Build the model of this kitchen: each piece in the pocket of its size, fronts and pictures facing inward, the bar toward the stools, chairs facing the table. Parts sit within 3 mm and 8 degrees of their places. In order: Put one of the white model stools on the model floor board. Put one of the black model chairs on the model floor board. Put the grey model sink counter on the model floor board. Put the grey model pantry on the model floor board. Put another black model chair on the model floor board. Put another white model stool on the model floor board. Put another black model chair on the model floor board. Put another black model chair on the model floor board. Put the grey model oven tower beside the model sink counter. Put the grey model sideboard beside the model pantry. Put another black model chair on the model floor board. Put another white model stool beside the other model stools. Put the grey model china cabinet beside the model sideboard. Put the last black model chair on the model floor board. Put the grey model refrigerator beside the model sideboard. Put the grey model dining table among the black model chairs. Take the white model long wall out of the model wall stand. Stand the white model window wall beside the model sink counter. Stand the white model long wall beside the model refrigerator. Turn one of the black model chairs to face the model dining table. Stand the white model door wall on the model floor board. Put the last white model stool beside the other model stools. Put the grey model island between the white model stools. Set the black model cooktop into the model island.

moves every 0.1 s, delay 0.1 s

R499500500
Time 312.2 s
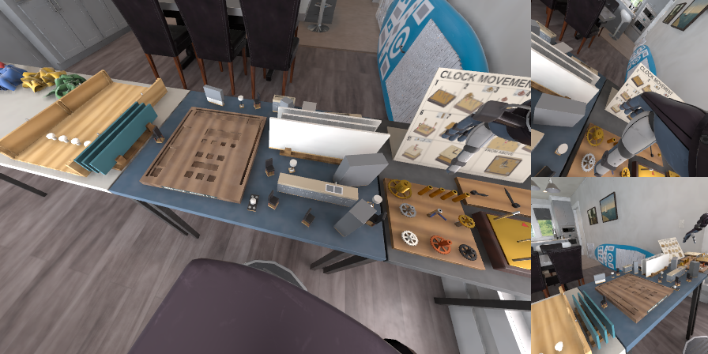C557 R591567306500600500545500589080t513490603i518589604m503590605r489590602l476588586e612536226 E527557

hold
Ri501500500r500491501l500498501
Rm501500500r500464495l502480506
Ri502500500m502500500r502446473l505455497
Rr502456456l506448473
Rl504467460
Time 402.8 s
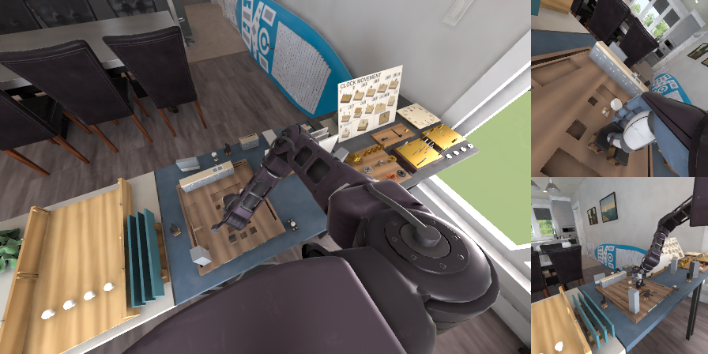C558 R466668315501600507459494591014t513526604i520552605m506553605r491535548l481535544e518582320 E475558

R500456499l501498503e503470512
R499448499r500500502l501499502e505464513
R499453499r500500502e502463511
R500466499e495468506
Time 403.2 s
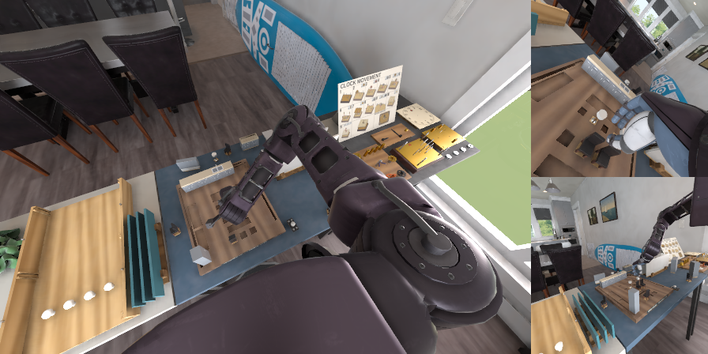C558 R466651315501600507459494591017t513525604i520554605m506554605r491534553l482532548e519570325 E475558

R499482499r500500501l500500501e495480503
R499493499r500500501e496492500
hold
hold
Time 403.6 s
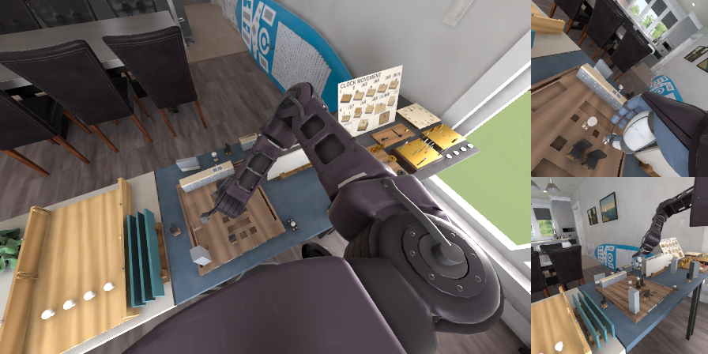C558 R466641315501600507459494591017t513524604i520554605m506554605r491534555l482532549e518561327 E475558

hold
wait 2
R499501497499500499500
R498503493497499498500e504507500
R497505489496498497500e505513499
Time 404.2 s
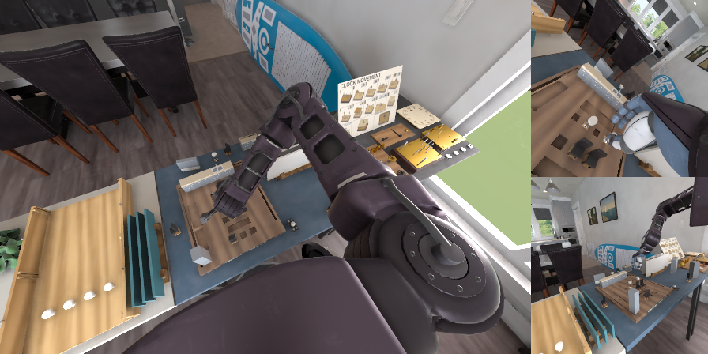C558 R465642315502600506459495591017t513524604i520554605m506554605r491534555l482532550e518561327 E475558

R497506486494497496500e506516498
R497507483492495495500e508519497
R497508480490494494500e510522496
R497509477488492494500e512527494
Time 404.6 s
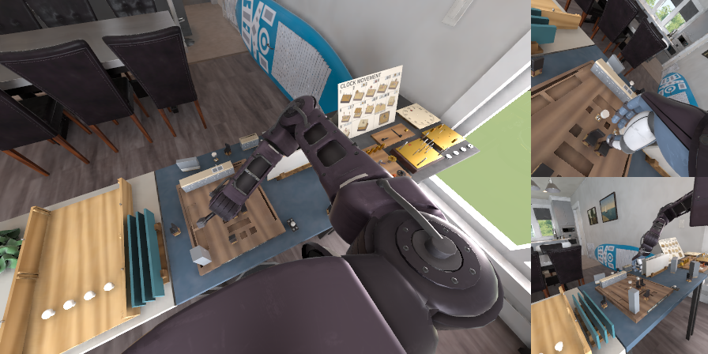C558 R465645308509600496454508588017t513524604i520554605m506554605r491534555l482532550e520568326 E475558

R497508476486491494500e515530492
R498507476484490495500e518532490
R500506477483489496500e520533487
R502506479482487497500e523534484
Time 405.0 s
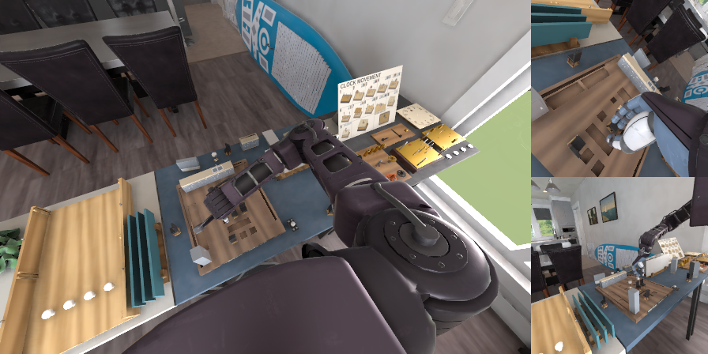C558 R464648298519595477444530577017t513524604i520554605m506554605r491534555l482532550e526580323 E475558

R505505482481486499500e526535481
R509504486481486501500e529534478
R513504491482486504500e532532475
R517505495483486507500e535529472
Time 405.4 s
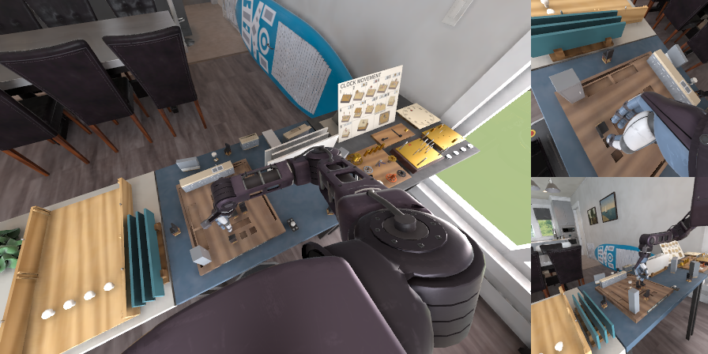C558 R467650290526586456431549553017t513524604i520554605m506554605r491534555l482532550e537595315 E475558

R522506500484486510500e537526469
R528507504486487513500e539522466
R534509508489488515500e540517465
R540510511493490516500e540512464
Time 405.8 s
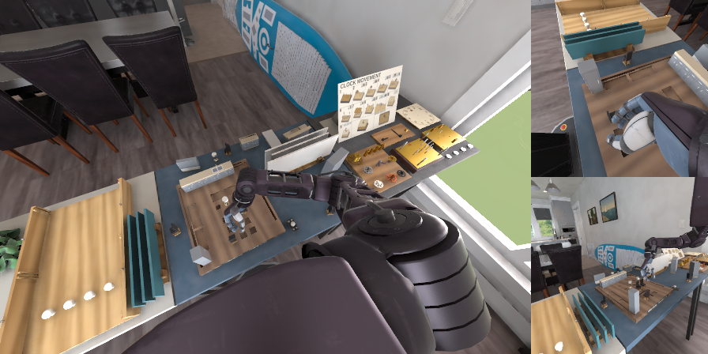C558 R478652291523578442415545527017t513524604i520554605m506554605r491534555l482532550e552606302 E475558

R546510514497492517500e541506464
R552509516501493518500e541501464
R556508516504493517500e539496466
R558506517508494516500e537492468
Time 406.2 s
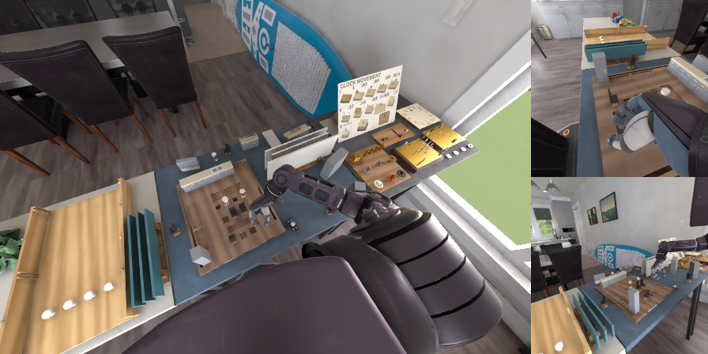C558 R498656297509580441404522515017t513524604i520554605m506554605r491534555l482532550e569609286 E475558

R560503517512495514500e535487470
R562500517514496512500e533484471
R561497516516496509500e530481475
R559495515516496506500e527479478
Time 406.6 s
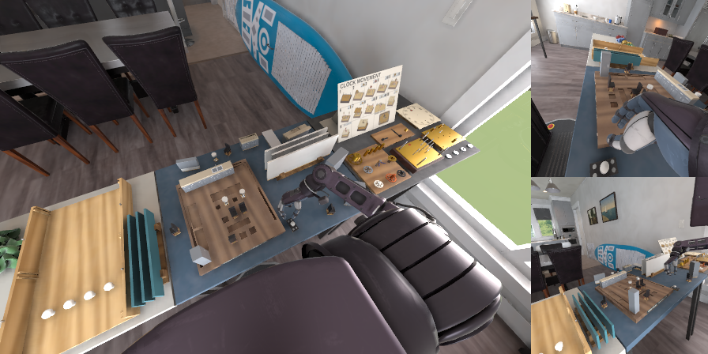C558 R524657305495590456401500511017t513524604i520554605m506554605r491534555l482532550e584604273 E475558

R556491514516497504500
R552489513515497502500
R546487512514497501500
R540486511513497500500e516479490
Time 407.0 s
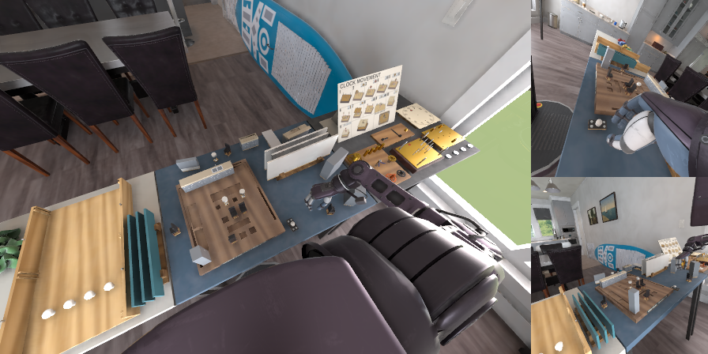C558 R547653312491597478400492506017t513524604i520554605m506554605r491534555l482532550e595594265 E475558

R535486510512497499500e514479493
R529487509510497498500e511482496
R522489507508498498500e508485497
R517491506506498499500e506488498
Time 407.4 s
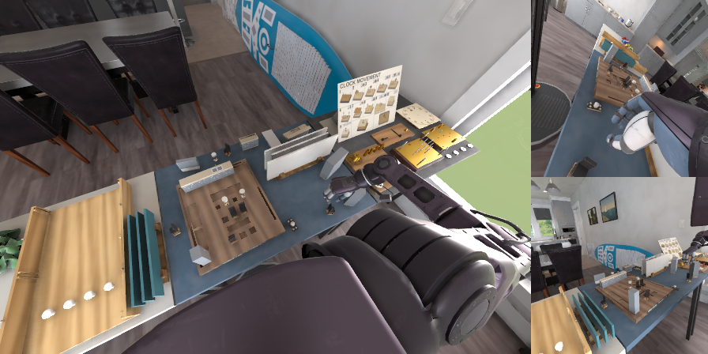C558 R562648316492600494400492500017t513524604i520554605m506554605r491534555l482532550e601586261 E475558

R511493504504499499500e504492499
R506495503503499499500e503495500
hold
hold
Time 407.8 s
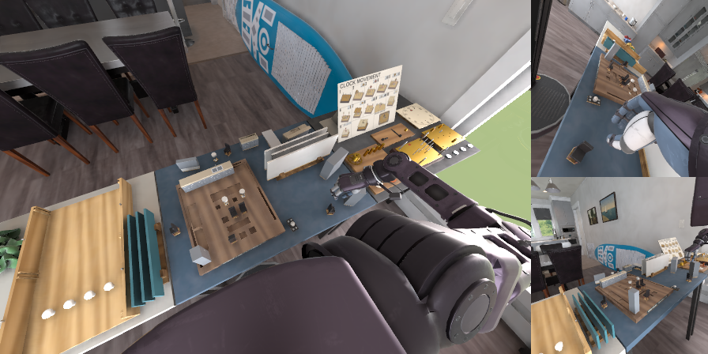C558 R567645318493600500400493498017t513524604i520554605m506554605r491534555l482532550e603582260 E475558

R499500500
hold
R499501500
R499509500
R499520499500501500500
R499532500
R499542500500501500500
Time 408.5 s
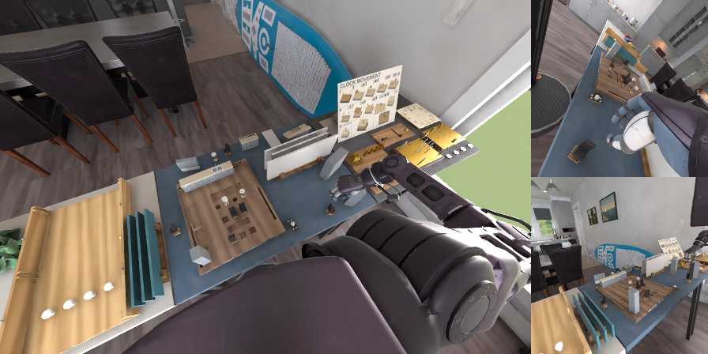C558 R567649318493600500400493498017t513524604i520554605m506554605r491534555l482532550e602584260 E475558

R499543500
R499538500500501499500
R499528500
R499520499
